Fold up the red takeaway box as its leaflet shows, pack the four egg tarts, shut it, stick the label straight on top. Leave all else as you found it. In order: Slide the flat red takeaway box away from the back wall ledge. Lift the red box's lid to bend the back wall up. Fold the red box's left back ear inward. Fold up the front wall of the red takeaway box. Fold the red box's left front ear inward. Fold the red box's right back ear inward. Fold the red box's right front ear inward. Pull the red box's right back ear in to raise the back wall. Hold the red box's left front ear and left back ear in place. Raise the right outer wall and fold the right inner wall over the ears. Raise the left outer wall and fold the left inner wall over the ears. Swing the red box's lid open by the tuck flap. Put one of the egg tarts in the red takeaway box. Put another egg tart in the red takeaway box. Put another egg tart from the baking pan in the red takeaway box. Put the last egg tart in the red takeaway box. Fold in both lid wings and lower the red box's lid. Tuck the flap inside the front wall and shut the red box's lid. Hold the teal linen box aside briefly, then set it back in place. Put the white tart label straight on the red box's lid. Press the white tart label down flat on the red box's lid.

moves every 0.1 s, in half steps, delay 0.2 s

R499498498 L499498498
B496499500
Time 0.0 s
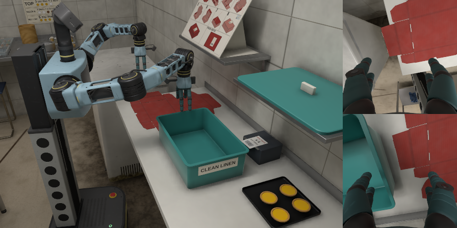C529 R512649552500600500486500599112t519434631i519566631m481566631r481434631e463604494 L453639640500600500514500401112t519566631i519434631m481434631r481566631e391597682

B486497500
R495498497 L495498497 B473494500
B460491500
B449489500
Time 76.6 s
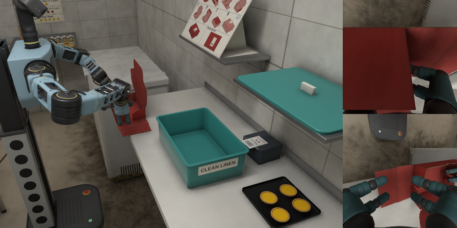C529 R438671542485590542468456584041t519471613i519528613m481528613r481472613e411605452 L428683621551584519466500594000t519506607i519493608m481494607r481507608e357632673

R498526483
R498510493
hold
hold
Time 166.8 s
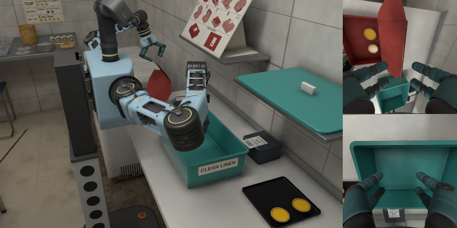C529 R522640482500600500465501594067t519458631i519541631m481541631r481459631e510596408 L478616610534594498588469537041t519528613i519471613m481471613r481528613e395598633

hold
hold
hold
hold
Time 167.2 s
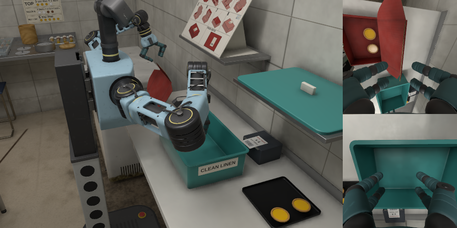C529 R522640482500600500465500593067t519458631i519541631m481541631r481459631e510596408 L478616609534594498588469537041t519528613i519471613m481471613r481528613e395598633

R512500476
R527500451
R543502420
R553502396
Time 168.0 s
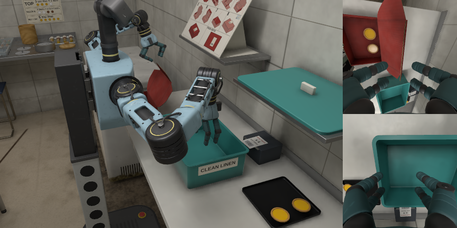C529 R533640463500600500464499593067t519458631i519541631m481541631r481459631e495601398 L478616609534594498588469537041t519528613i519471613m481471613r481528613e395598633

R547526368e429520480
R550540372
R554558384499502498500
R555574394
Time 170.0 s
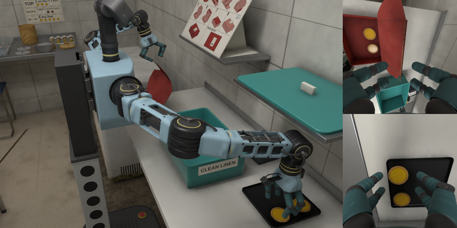C529 R586669414499600500467500594067t519458631i519541631m481541631r481459631e511603408 L478616609534594498588469537041t519528613i519471613m481471613r481528613e395598633

hold
hold
hold
R497498503
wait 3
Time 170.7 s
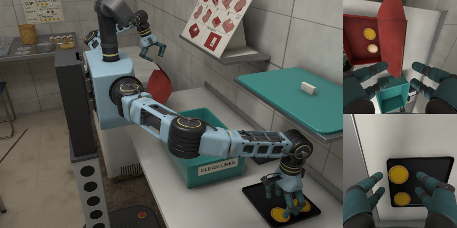C529 R586669414500600500467500594067t519458631i519541631m481541631r481459631e511603408 L478616609534594498588469537041t519528613i519471613m481471613r481528613e395598633

hold
R500520498t500506500i500494500m500494500r500506500
R501542494
R501556494t500506500
R500554498t500505500i500495500m500495500r500505500
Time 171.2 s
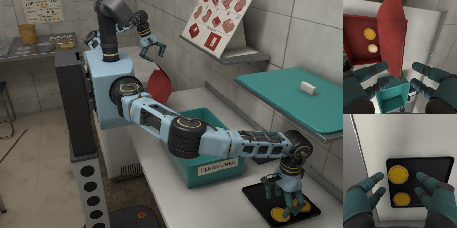C529 R587671414500600500467500594059t519462631i519538631m481538631r481462631e511603409 L478616609534594498588469537041t519528613i519471613m481471613r481528613e395598633

R498540500t500505500i500495500m500495500r500505500
R498528500t500505500i500495500m500495500r500505500
R498516500t500505500i500495500m500495500r500505500
R498510500t500505500i500495500m500495500r500505500
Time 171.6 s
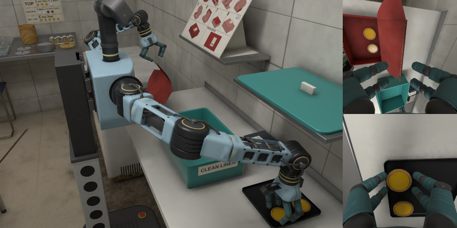C529 R587679413499600500467500594048t519468631i519532631m481533631r481467631e513605410 L478616609534594498588469537041t519528613i519471613m481471613r481528613e395598633

Rt500504500i500496500m500495500r500505500
R498504501t500501500i500499500m500498500r500502500
Rt500504499i500493499m500493499r500506499
hold
R498504500i500494499
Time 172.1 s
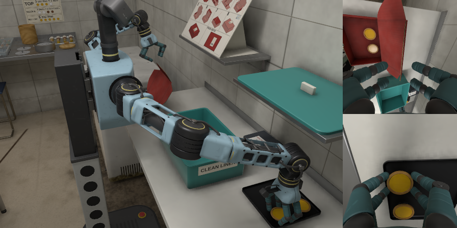C529 R587680414500600500467500594042t519471631i519529631m481530631r481470631e513606410 L478616609534594498588469537041t519528613i519471613m481471613r481528613e395598633

Rr500506499
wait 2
R498480500
R496456499
R492436500
R482432500m500496499
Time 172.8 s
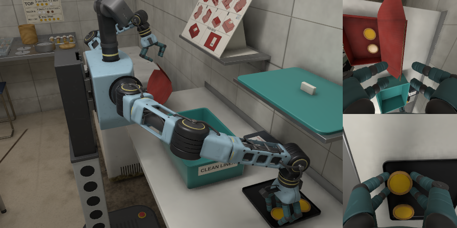C529 R587679413500600500467500594040t519472630i519528630m481528631r481472631e512605410 L478616609534594498588469537041t519528613i519471613m481471613r481528613e395598633

R451450500
R417470502
R387482509
R371484515
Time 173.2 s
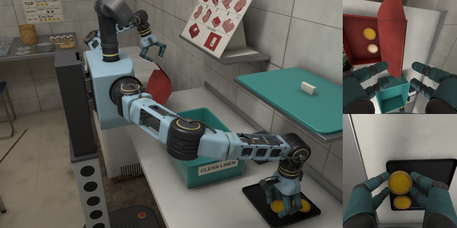C529 R583670413500600500467500594039t519473630i519528630m481528631r481472631e506603404 L478616609534594498588469537041t519528613i519471613m481471613r481528613e395598633

R368470533t500502500e386506453
R374456549e398508464
R390438568e419512476
R406424582501498502500
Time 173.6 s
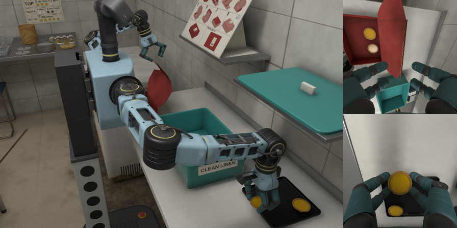C529 R564667416501600500467501594039t519473630i519528630m481528631r481472631e488604396 L478616609534594498588469537041t519528613i519471613m481471613r481528613e395598633

R418416591
R425414595
R428414600
R431418604
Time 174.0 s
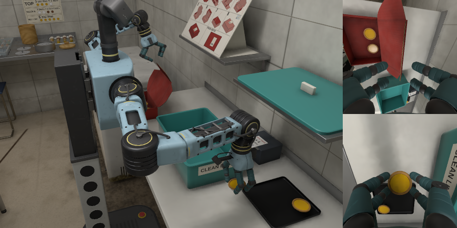C529 R550655428501600500466501594039t519473630i519527630m481528631r481472631e481605394 L478616609534594498588469537041t519528613i519471613m481471613r481528613e395598633

R433428611
R435444620501498502500
R438460627
R439476631
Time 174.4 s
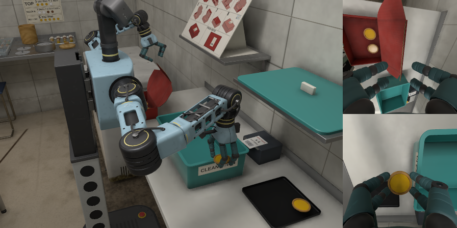C529 R539643445501600499466501594039t519473630i519527630m481528630r481472631e485603395 L478616609534594498588469537041t519528613i519471613m481471613r481528613e395598633

R440490635
R442498634
R448504619
R455504598e576474550
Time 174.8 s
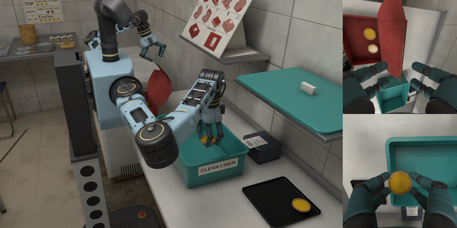C529 R530639465501600499466501594039t519473630i519527630m481528630r481472631e498600400 L478616609534594498588469537041t519528613i519471613m481471613r481528613e395598633

R468504564e550484533
R481502534502498500500e526488519
hold
hold
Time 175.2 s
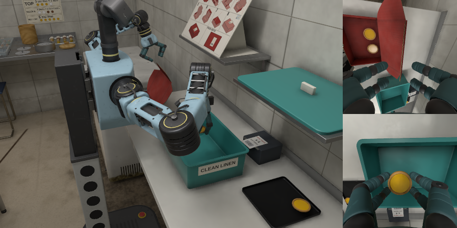C529 R524640480500600500466501594039t519473630i519527630m481528630r481472631e508597406 L478616609534594498588469537041t519528613i519471613m481471613r481528613e395598633

R498500500
hold
hold
hold
hold
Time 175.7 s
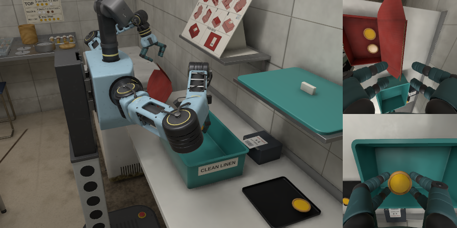C529 R523640480500600500465500594039t519473630i519527630m481528630r481472631e508597407 L478616609534594498588469537041t519528613i519471613m481471613r481528613e395598633

R499500498
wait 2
B499502500
B495507500
B490515500
B484523500
B479531500
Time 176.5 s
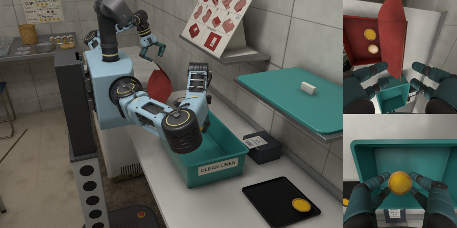C529 R521640482500600500465500594039t519473630i519527630m481528630r481472631e505597408 L476616611533594498588470536041t519528613i519471613m481471613r481528613e392598635

B475538500
B471544500
B467549500
B465553500
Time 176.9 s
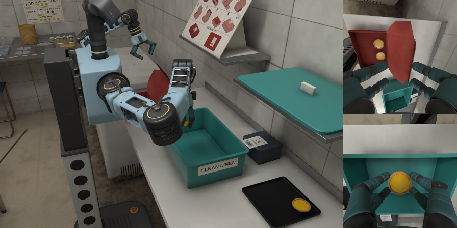C529 R505640493500600500465500594039t519473630i519527630m481528630r481472631e490597420 L460616622534594498588469537041t519528613i519471613m481471613r481528613e376598646

B463555500
B462557500
B461558500
B461558500
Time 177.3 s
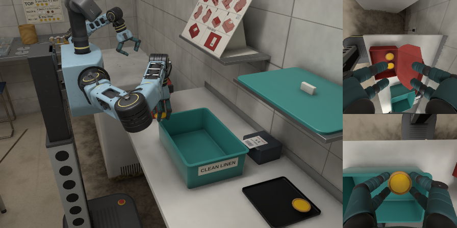C529 R482640510500600500465500594039t519473630i519527630m481528630r481472631e467597436 L437616639534594498588469537041t519528613i519471613m481471613r481528613e354598663

B463556500
B465553500
B467549500
B470544499
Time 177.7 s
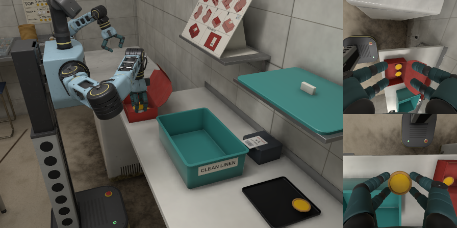C529 R458640528500600500465500594039t519473630i519527630m481528630r481472631e444597453 L413616657534594498588469537041t519528613i519471613m481471613r481528613e330598680

B475538499
B479531500
B484524501
B489516500
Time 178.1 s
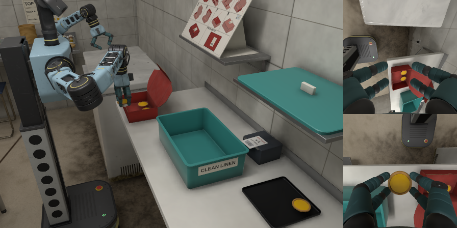C529 R442640539500600500465500594039t519473630i519527630m481528630r481472631e427597465 L396616668534594498588469537041t519528613i519471613m481471613r481528613e314598692

B494508500
hold
hold
hold
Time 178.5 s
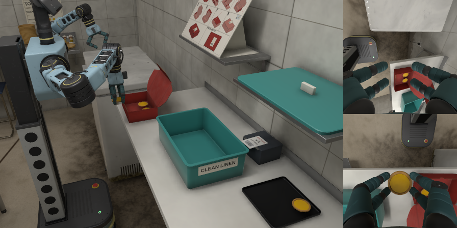C529 R437640542500600500465500594039t519473630i519527630m481528630r481472631e422597468 L392616671534594498588469537041t519528613i519471613m481471613r481528613e309598695

hold
hold
hold
hold
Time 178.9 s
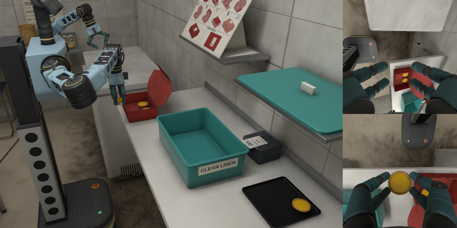C529 R438640542500600500465500594039t519473630i519527630m481528630r481472631e423597468 L392616671534594498588469537041t519528613i519471613m481471613r481528613e309598695

hold
R503510519
R506520543
R513534573500502500500
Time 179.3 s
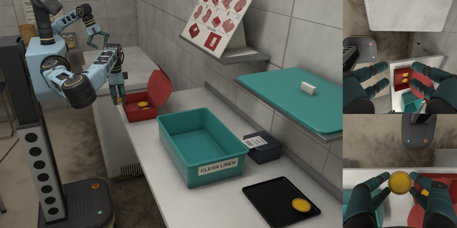C529 R438640543500600500465500594039t519473630i519527630m481528630r481472631e423597469 L392616671534594498588469537041t519528613i519471613m481471613r481528613e309598695

R518544595
R519550608
R520554612
R519554614502502499500e569504612
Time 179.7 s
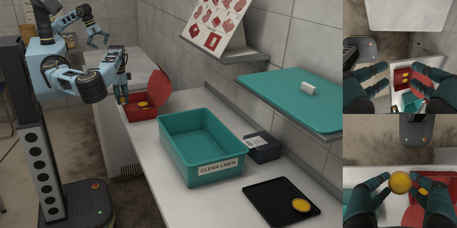C529 R441646556500600499466501594039t519473630i519527630m481528630r481472631e435596480 L392616671534594498588469537041t519528613i519471613m481471613r481528613e309598695

R519554614e559506610
R520552612502502499500
R519550606502502499500
R515542588
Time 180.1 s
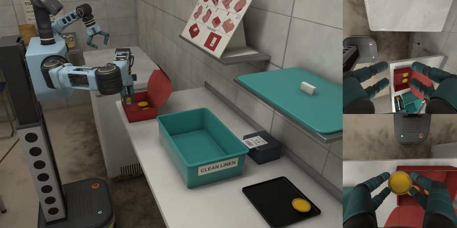C529 R444655573499600499466501594039t519473630i519527630m481528630r481472631e445597497 L392616671534594498588469537041t519528613i519471613m481471613r481528613e309598695

R512532567
R507518539
hold
hold
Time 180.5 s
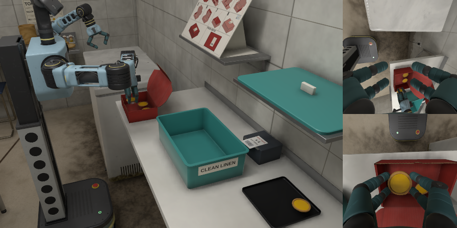C529 R446661586500600499467500594039t519473630i519527630m481528630r481472631e448599509 L392616671534594498588469537041t519528613i519471613m481471613r481528613e309598695

R500500500
hold
hold
R500514500
R502530500
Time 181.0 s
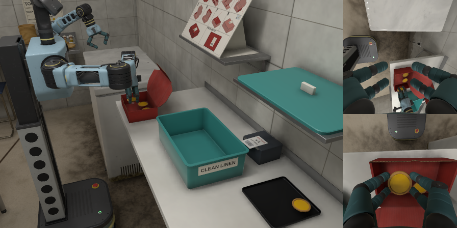C529 R446661587500600500467500594039t519473630i519527630m481528630r481472631e449600510 L392616671534594498588469537041t519528613i519471613m481471613r481528613e309598695

R502554500
R500570498
R500576498
R499572498e500526506
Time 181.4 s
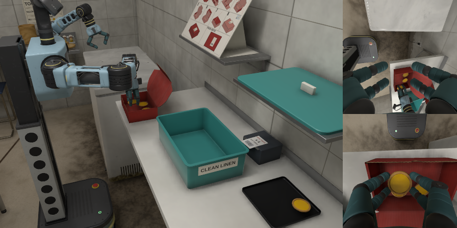C529 R447668587500600500467500594039t519473630i519527630m481528630r481472631e449603511 L392616671534594498588469537041t519528613i519471613m481471613r481528613e309598695

R499560498
R497548497
R499532498
R499520498
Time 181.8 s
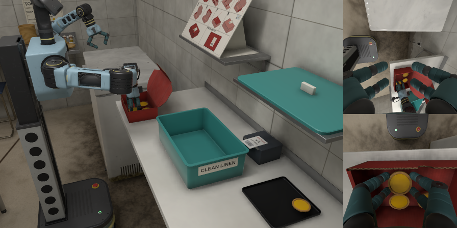C529 R447678587500600500467500594039t519473630i519527630m481528630r481472631e449607512 L392616671534594498588469537041t519528613i519471613m481471613r481528613e309598695

hold
R499506498
hold
hold
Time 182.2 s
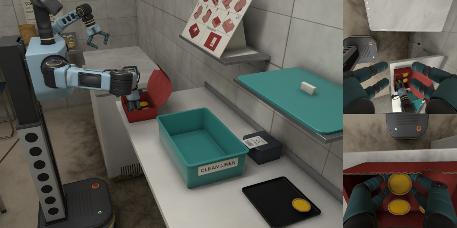C529 R447681587500600500467500594038t519473630i519527630m481528630r481472631e449608512 L392616671534594498588469537041t519528613i519471613m481471613r481528613e309598695

Ri500497500m500497500
hold
R499498498
R499498498
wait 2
Rr500503500
Rt500501500i500499500m500499500r500501500
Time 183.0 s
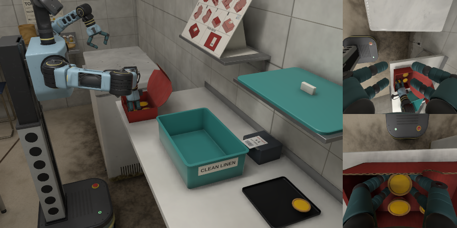C529 R447681587500600500467500594040t519472631i519528631m481529631r481472631e449608512 L392616671534594498588469537041t519528613i519471613m481471613r481528613e309598695

R499500498t500499500i500501500m500501500r500499500
Rt500497500i500503500m500503500r500497500
Rt500495500i500505500m500505500r500495500
Rt500487500i500514500m500513500r500487500
R500500498
Ri500509500
Rt500497500r500496500
hold
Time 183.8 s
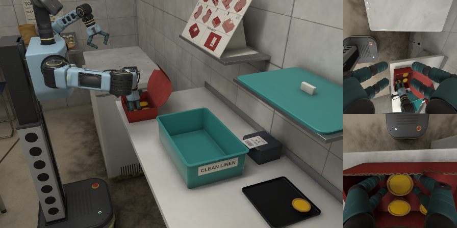C529 R447681587500600500467500594063t519460631i519540631m481540631r481461631e449608512 L392616671534594498588469537041t519528613i519471613m481471613r481528613e309598695

hold
R499498498
hold
R499494498
R499490498
R499472498
R499448498
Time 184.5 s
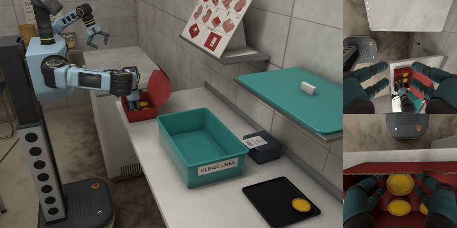C529 R447681587500600500467500594067t519459631i519541631m481542631r481459631e449608512 L392616671534594498588469537041t519528613i519471613m481471613r481528613e309598695

R499418498
R497394495
R491392471
R485402436
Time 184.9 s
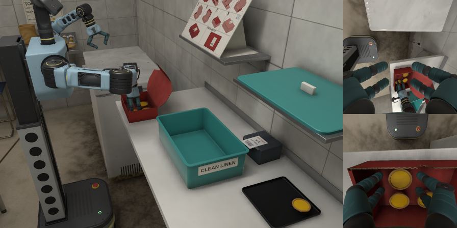C529 R447672587500600500467500594067t519459631i519541631m481542631r481459631e449604511 L392616671534594498588469537041t519528613i519471613m481471613r481528613e309598695

R479418404e470464404
R474430382e457470390
R470436373e444476379
R469438369498498501500
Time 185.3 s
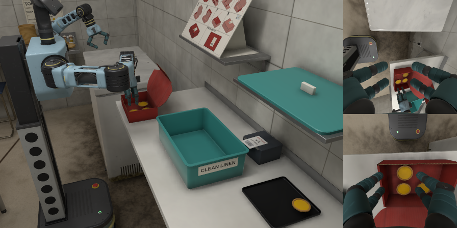C529 R445657578501600501467499594067t519459631i519541631m481542631r481459631e445598498 L392616671534594498588469537041t519528613i519471613m481471613r481528613e309598695

R469438369
R469440369
R472446382
R473456401
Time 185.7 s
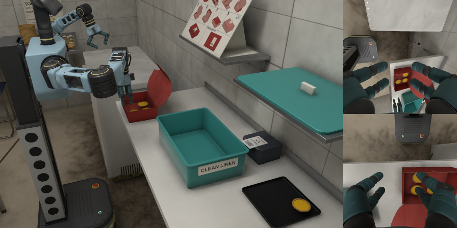C529 R441647558501600501466499594067t519459631i519542631m481542631r481458631e433596479 L392616671534594498588469537041t519528613i519471613m481471613r481528613e309598695

R482470432
R489484462
hold
hold
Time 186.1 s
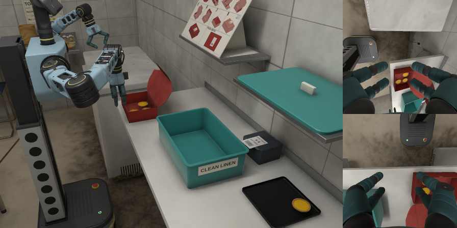C529 R437640543500600501466500594067t519459631i519542631m481542631r481458631e423597468 L392616671534594498588469537041t519528613i519471613m481471613r481528613e309598695

hold
hold
hold
hold
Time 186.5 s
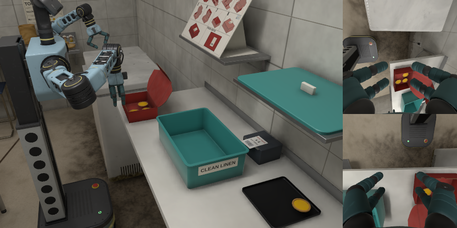C529 R437640542500600500466500594067t519459631i519542631m481542631r481458631e422597468 L392616671534594498588469537041t519528613i519471613m481471613r481528613e309598695

B501499500
B503495500
B506487500
B511479500
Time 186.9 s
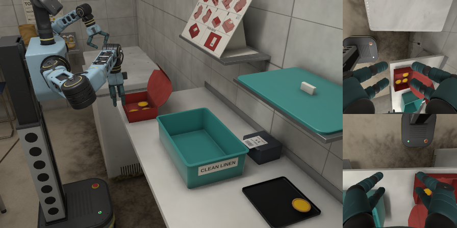C529 R437640542500600500466500594067t519459631i519542631m481542631r481458631e423597468 L393616671534594498588469537041t519528613i519471613m481471613r481528613e310598694

B515472501
B519466501
B521460501
B524454501
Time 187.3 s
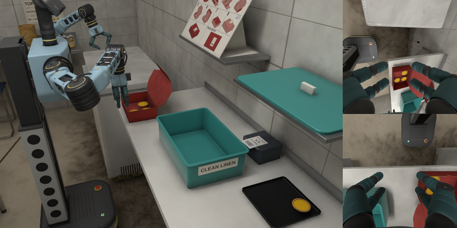C529 R445640535500600500466500594067t519459631i519542631m481542631r481458631e433598459 L400616664534594498588469537041t519528613i519471613m481471613r481528613e320598686

B527449501
B530445501
B531441501
B532439501
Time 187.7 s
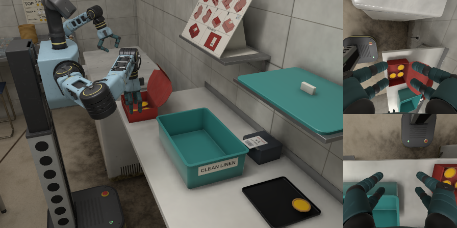C529 R463640520500600500466500594067t519459631i519542631m481542631r481458631e451597443 L417616649534594498588469537041t519528613i519471613m481471613r481528613e337598670

B533438501
B534437501
B533437501
B533439501
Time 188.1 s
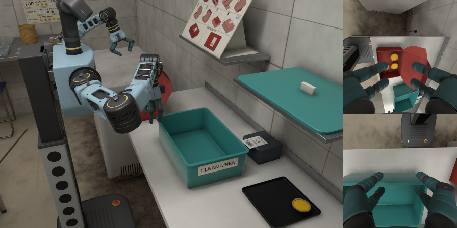C529 R486640500500600500465500594067t519459631i519542631m481542631r481458631e474597423 L440616629534594498588469537041t519528613i519471613m481471613r481528613e360598649

B531442501
B530444501
B528448501
B525453501
